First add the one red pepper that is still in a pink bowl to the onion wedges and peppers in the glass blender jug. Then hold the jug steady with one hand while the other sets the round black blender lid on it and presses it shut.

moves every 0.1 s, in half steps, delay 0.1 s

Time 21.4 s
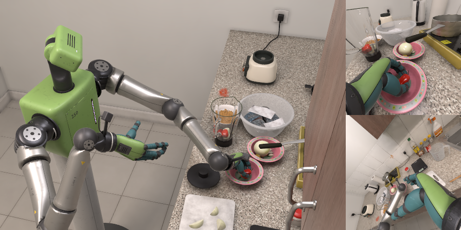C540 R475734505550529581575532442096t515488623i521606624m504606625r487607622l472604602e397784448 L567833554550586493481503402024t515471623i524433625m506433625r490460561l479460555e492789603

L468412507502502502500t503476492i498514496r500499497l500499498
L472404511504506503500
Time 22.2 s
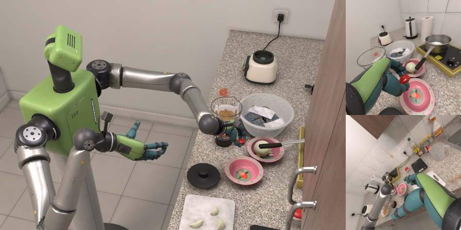C540 R475734505550529581575532442096t515488623i521606624m504606625r487607622l472604602e397784448 L558795562543590490460509409023t515472624i524434625m505433625r490458556l478459551e500768622

L506444538512532510500
L503452541510532510500
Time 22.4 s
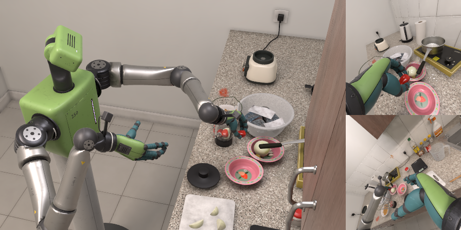C540 R475734505550529581575532442096t515488623i521606624m504606625r487607622l472604602e397784448 L559787566538592489448511415023t515472624i524434625m505433625r490457556l478459551e500764629

L500458545511532508500
L498466548513532508500
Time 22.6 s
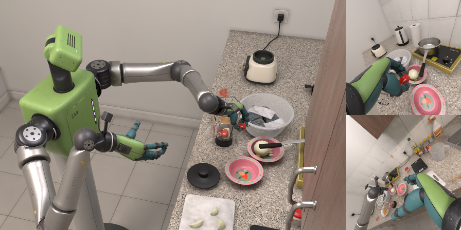C540 R475734505550529581575532442096t515488623i521606624m504606625r487607622l472604602e397784448 L559782570533594488438512423023t515472624i524434625m505433625r490457556l478459551e500761635

L495474550512532510500
L493482554510532510500e484484570
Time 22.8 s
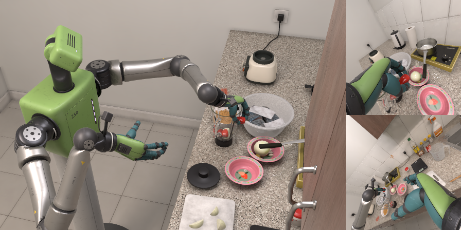C540 R475734505550529581575532442096t515488623i521606624m504606625r487607622l472604602e397784448 L559778576529595489428514431023t515472624i524434625m505433625r490457556l478459551e499759642

L488488557510532510500
L483496560510532510500
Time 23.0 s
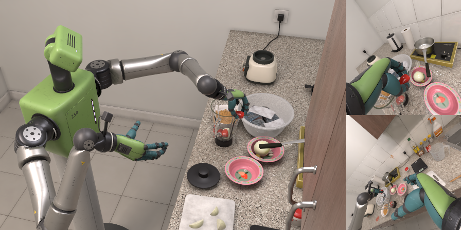C540 R475734505550529581575532442096t515488623i521606624m504606625r487607622l472604602e397784448 L558776582524597490420513442023t515472624i524434625m505433625r490457556l478459551e498757649

L481504562510532510500
L481508564510532510500
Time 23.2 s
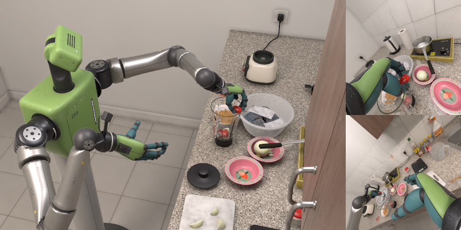C540 R475734505550529581575532442096t515488623i521606624m504606625r487607622l472604602e397784448 L556776588519598491413513453023t515472624i524434625m505433625r490457556l478459551e495757657

L479510565512532510500
L479510561511530508500
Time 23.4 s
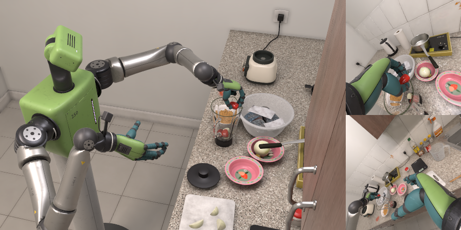C540 R475734505550529581575532442096t515488623i521606624m504606625r487607622l472604602e397784448 L553776595514599493407511464023t515472624i524434625m505433625r490457556l478459551e492758666

L483510554509526508500
L487508540507520507500
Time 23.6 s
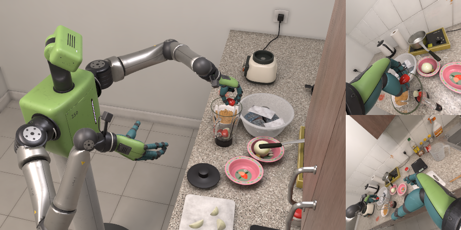C540 R475734505550529581575532442096t515488623i521606624m504606625r487607622l472604602e397784448 L551778602511599496403509476023t515472624i524434625m505433625r490457556l478459551e488758673

L492504525505514505500
L496502513
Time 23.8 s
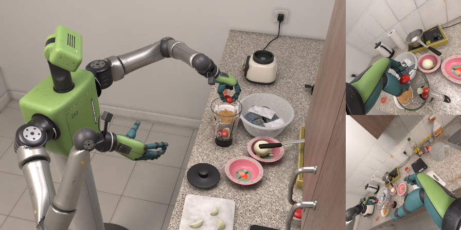C540 R475734505550529581575532442096t515488623i521606624m504606625r487607622l472604602e397784448 L549779607508600498402507484023t515472624i524434625m505433625r490457556l478459551e485759678

hold
L500500502500500500500
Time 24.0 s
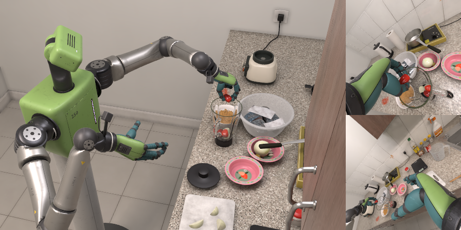C540 R475734505550529581575532442096t515488623i521606624m504606625r487607622l472604602e397784448 L549779609507600499401507487023t515472624i524434625m505433625r490457556l478459551e483759679

hold
hold
L500506498
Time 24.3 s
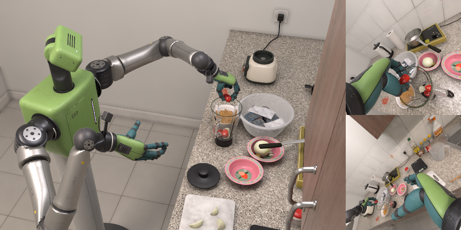C540 R475734505550529581575532442096t515488623i521606624m504606625r487607622l472604602e397784448 L549779609507600499401507487023t515472624i524434625m505433625r490457556l478459551e483759680

L500516498
L500534498
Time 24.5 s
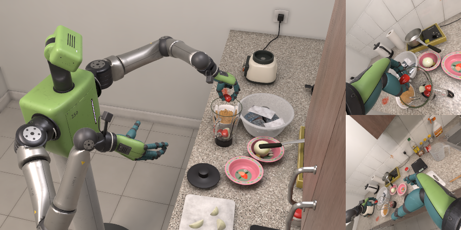C540 R475734505550529581575532442096t515488623i521606624m504606625r487607622l472604602e397784448 L549779609507600499401507487023t515472624i524434625m505433625r490457556l478459551e483759680

L500552498
L498560498e492512509
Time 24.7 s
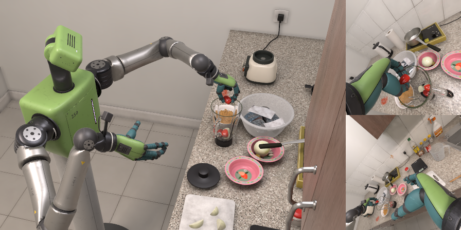C540 R475734505550529581575532442096t515488623i521606624m504606625r487607622l472604602e397784448 L549783609507600499401507487023t515472624i524434625m505433625r490457556l478459551e483760680

L498562498e492510509
L500552500
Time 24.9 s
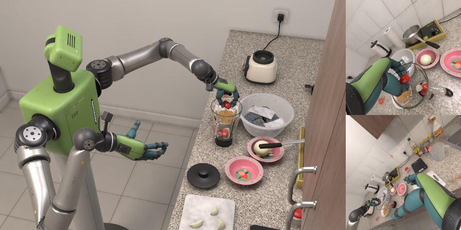C540 R475734505550529581575532442096t515488623i521606624m504606625r487607622l472604602e397784448 L549789608507600499401507487023t515472624i524434625m505433625r490457556l478459551e482762681

L500538502
L500518500t502476492i498514495
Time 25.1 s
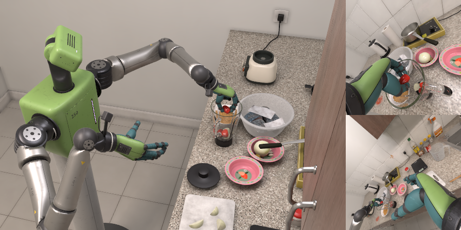C540 R475734505550529581575532442096t515488623i521606624m504606625r487607622l472604602e397784448 L549796608507600499401507487023t515472624i524434625m505433625r490457556l478459551e482763682

L500506500
hold
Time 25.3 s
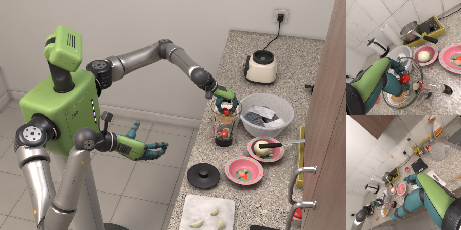C540 R475734505550529581575532442096t515488623i521606624m504606625r487607622l472604602e397784448 L548798608507600499401507487023t515472624i524434625m505433625r490457556l478459551e481764682

hold
hold
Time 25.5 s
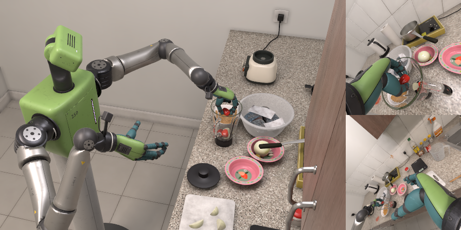C540 R475734505550529581575532442096t515488623i521606624m504606625r487607622l472604602e397784448 L549798608507600499401507487023t514472624i524434625m505433625r490457556l478459551e481764682

hold
Ri501500500r500489501l500498501
Ri502500500m501500500r500458494l502476507
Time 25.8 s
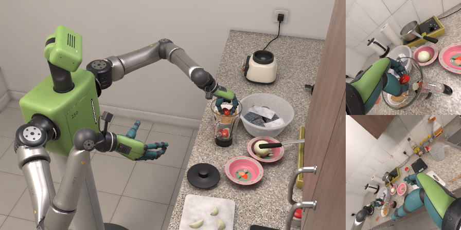C540 R475734505550529581575532442096t515488623i521606624m504606625r487606622l472604602e397784448 L549798608507600499401507487023t514472624i524434625m505433625r490457556l478459551e481764682

Ri502500500m502500500r502437467l506446496
Rm502500500r503449447l507439468
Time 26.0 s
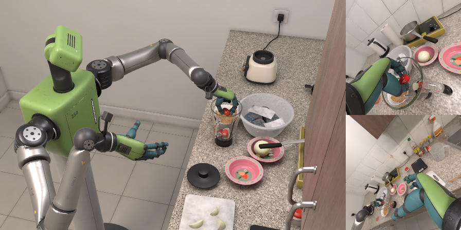C540 R475734505550529581575532442096t515488623i522605624m504606625r487577620l473589608e397784448 L549798608507600499401507487023t514472624i524434625m505433625r490457556l478459551e481764682

Rr502477457l505461455
Rl501489465
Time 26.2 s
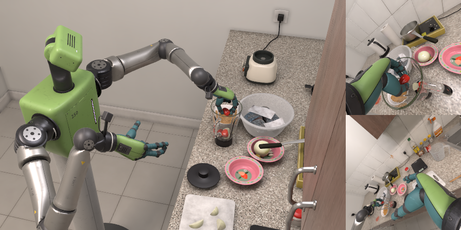C540 R475734505550529581575532442096t515488623i523606624m506606625r490540580l478541587e397784448 L549798608507600499401507487023t514472624i524434625m505433625r490457556l478459551e481764682

Rr500500496l500501484
Ri501498501r500500495 Lt504478493i498513496
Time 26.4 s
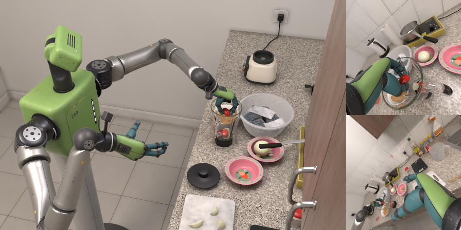C540 R475734505550529581575532442096t515488623i523606624m506606625r490540571l478538564e397784448 L549798608507600499401507487023t514472624i524434625m505433625r490457556l478459551e481764682

Rt500506501i500491501m500494500l501500497 Lt502489497i499506498m500506497
Rt500511501i500486501m500488500 Lt499500500i500499500m500499500
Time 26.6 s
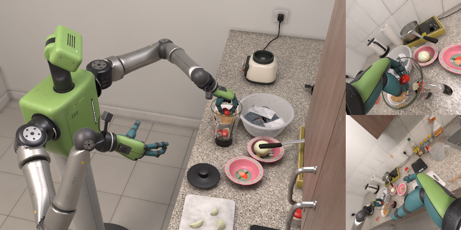C540 R475734505550529581575532442096t515488623i524605625m506606625r490540568l478539561e397784448 L549798608507600499401507487023t514472624i523434625m505433625r490457556l478459551e481764682

Rt500511501i500488500m500488500 Lt500501500
Rt500512500i500490500m500488500 Lt500501500i500499500m500498500
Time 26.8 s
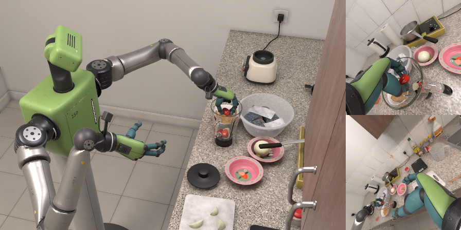C540 R475734505550529581575532442085t515496624i523594626m506598625r490540567l479539560e397784448 L549798608507600499401507487026t514473624i524433625m505432625r490457556l478459551e481764682

Rt500513500i500490500m500488500 Lt500501500i500498500m500498500
Rt500511500i500496500m500490500 Lt500503500i500497500m500497500
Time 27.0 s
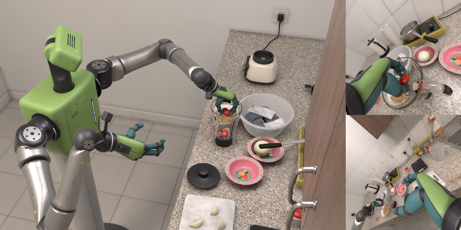C540 R475734505550529581575532442072t515503624i523588626m506591625r490540566l479539560e397784448 L549798608507600499401507487028t514474624i524432625m505431625r490457556l478459551e481764682

Rt500506500i500496500m500495500 Lt501510500i500491500m500491500r500501502l500501501
Ri500499500m500499500 Lt501512500i500489500m501490500r500502506l501502505
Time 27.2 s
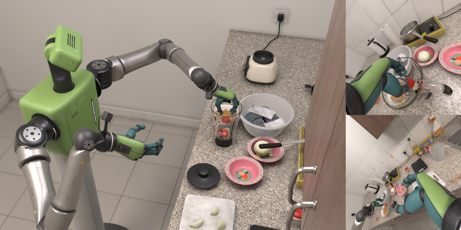C540 R475734505550529581575532442060t515510624i523584626m506584625r490540566l479539560e397784448 L549798608507600499401507487031t514476624i524430625m505429625r490457556l478459551e481764682

Rt500506500i500495500m500497500r500501498l500501498 Lr500502504l500501504
Rt500501500i500499500m500499500r500501500l500500499 Lr500503504l500500505
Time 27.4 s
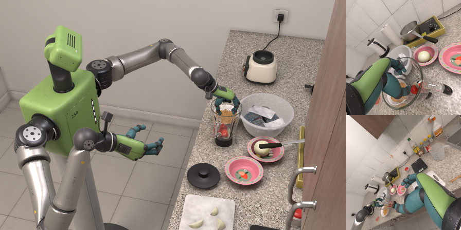C540 R475734505550529581575532442058t515511624i523583626m506584625r490540566l479539560e397784448 L549798608507600499401507487047t514484624i524422625m506422625r490459559l478460554e481764682

Rt500507500i500497500m500495500r500501499l500500499 Lr500501505l500501504
Rt500498500i500501500m501500500r500500501l500500501 Ll501501504
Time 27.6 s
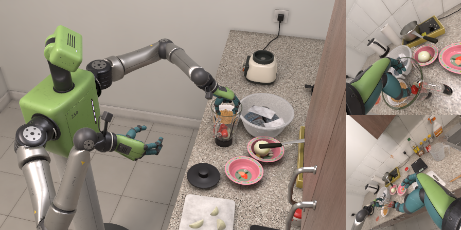C540 R475734505550529581575532442053t515513624i523581626m506582625r490540566l479539559e397784448 L549798608507600499401507487051t515486624i524420625m506420625r490460561l478460556e481764682

R500502500m500501500 L500492500
R502504502m500502500 L500482500r500500502
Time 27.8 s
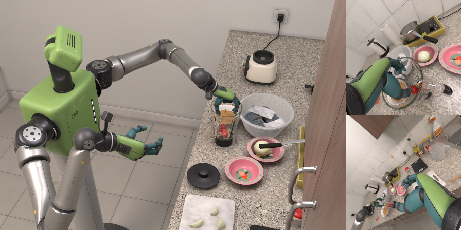C540 R475734505550529581575532442052t515514624i523581626m506581625r490540566l479539559e397784448 L549798608507600499401507487052t515487624i524420625m506420625r490460565l478461559e481764682

R504508503t500498500 L500460500r500500501
R505512505498500498500 L500436500
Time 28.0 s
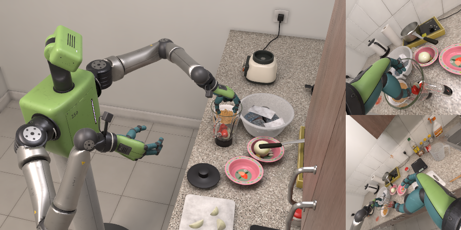C540 R475735505550529581575532442055t515512624i523582626m506582625r490540566l478539560e397784448 L548795608507600499401507487052t515487624i524420625m506420625r490460566l479461559e482763682

R507516507 L492424488502508500500
R508522510499498496500 L477426470504518499500
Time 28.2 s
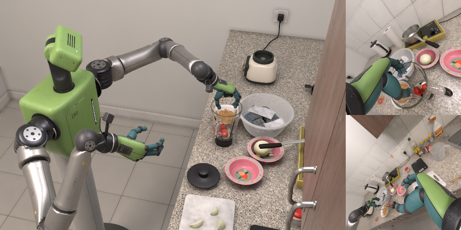C540 R476736505550529581575531442055t515512624i523582626m506582625r490540566l478539560e397785448 L548787608507600499401507488052t515487624i524420625m506420625r490460566l479461559e482762681

R510528510499498496500 L463450453507526495500
R512532510497500495500 L457480444507532495500e508488489
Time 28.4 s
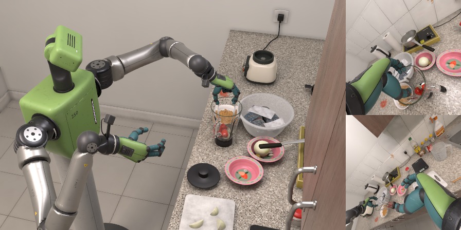C540 R477739507550529582577529443055t515512624i523582626m506582625r490540566l478539560e397787448 L545780604508600500400508496052t515487624i524420625m506420625r490460566l479461559e483760679

R514536515497500493500 L454500439507536495500
R515540517497498493500 L452504437507536495500
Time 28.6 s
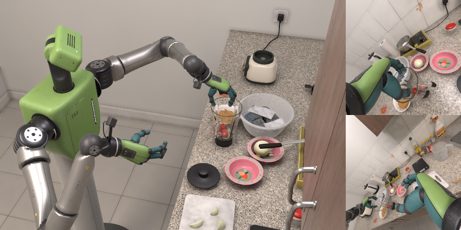C540 R478743508551529581577527442055t515512624i523582626m506582625r490540566l478539560e396790449 L540779598510599502401510509052t515487624i524420625m506420625r490460566l479461559e484758678

R516542515497498493500 L452504437507536495500
R516540515497500493500 L454504439507534495500
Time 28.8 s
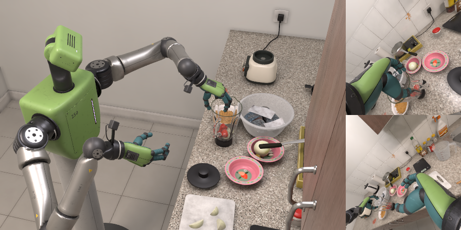C540 R480747510551529581578525443055t515512624i523582626m506582625r490540566l478539560e395794450 L535779591513599503403512523052t515487624i524420625m506420625r490460566l479461559e486758676

R517542517497498493500 L452504437507536495500
R517544517497498493500 L452506439507536495500e514494478
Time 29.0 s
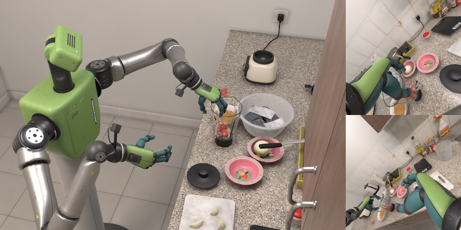C540 R482752512551528581579522443055t515512624i523582626m506582625r490540566l478539560e394798452 L530779584516599504408513536052t515487624i524420625m506420625r490460566l479461559e487758674

R515542517497500493500 L453508441507536495500
R515542517497500493500 L455508442507536495500
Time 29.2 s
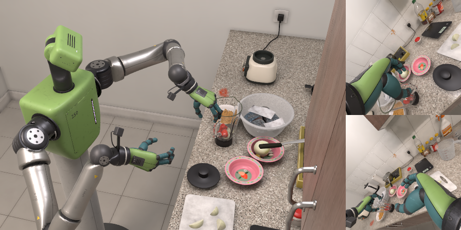C540 R484756513551528581580519443055t515512624i523582626m506582625r490540566l478539560e393801453 L525780578518598505414514549052t515487624i524420625m506420625r490460566l479461559e489758671

R518542515497498493500 L459514444507536497500
R518542515497498493500 L464518451507536497500
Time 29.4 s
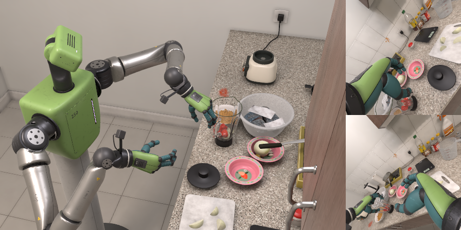C540 R485761515552527581581516443055t515512624i523582626m506582625r490540566l478539560e392805455 L520781571521598505422514561052t515487624i524420625m506420625r490460566l479461559e490758668

R515542517495500495500 L471522456507536495500
R515542517497500495500 L474528461507536495500
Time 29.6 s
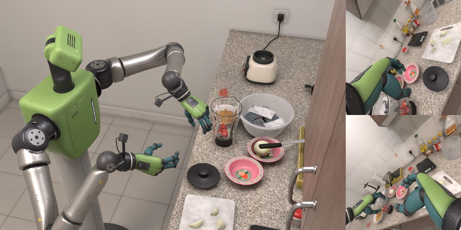C540 R487766517551527581582514444055t515512624i523582626m506582625r490540566l478539560e391808457 L516783566523597505431513571052t515487624i524420625m506420625r490460566l479461559e492759666

R517542517497498493500 L480536466507536495500
R515540517497498493500 L485540469507534495500
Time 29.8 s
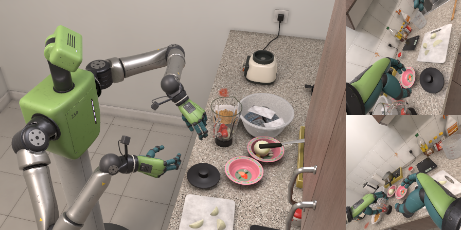C540 R489770519552527581582511444055t515512624i523582626m506582625r490540566l478539560e390812459 L514787562525597504442512581052t515487624i524420625m506420625r490460566l479461559e493760664

R515542517497498493500 L488546474507536495500
R516542515497500493500 L494550479505536495500e497516504
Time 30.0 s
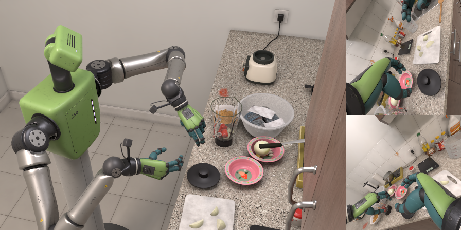C540 R491775521552527581583509445055t515512624i523582626m506582625r490540566l478539560e389815461 L512791558528596503454510588052t515487624i524420625m506420625r490460566l479461559e493762663

R516540515497500493500 L498556486505536495500
R516538515497498493500 L504562489507536495500
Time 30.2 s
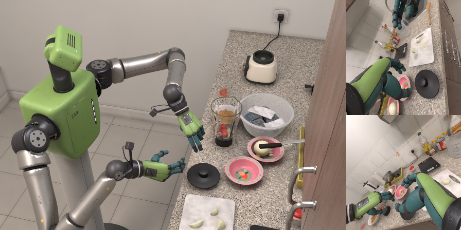C540 R492779523552526581583506445055t515512624i523582626m506582625r490540566l478539560e388818463 L512797556530595501467509594052t515487624i524420625m506420625r490460566l479461559e493764663

R514534513497498495500 L510568492507534495500
R510528510498500498500 L513572496507534495500
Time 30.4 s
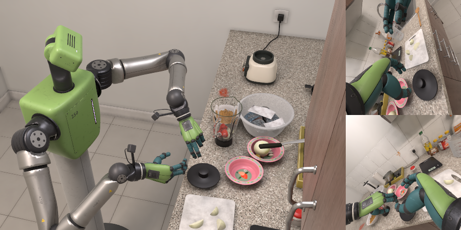C540 R494783524552526581584503445055t515512624i523582626m506582625r490540566l478539560e387820465 L513804555532595500480507598052t515487624i524420625m506420625r490460566l479461559e493767663

R508522510498500498500 L512570500507534495500
R507518507499500496500 L512564500505530495500
